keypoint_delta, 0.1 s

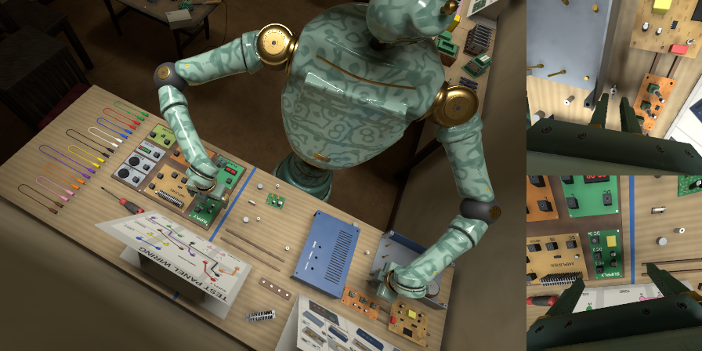R -97 904 350, 1 100 0, 94 -1 -33, 110. L 486 975 95, 4 100 8, -46 9 -88, 21. Base. Camera 1034, 9 89 44, 100 -10 0

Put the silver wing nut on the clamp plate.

R500500500 L502521501499501500499501500 B500500500
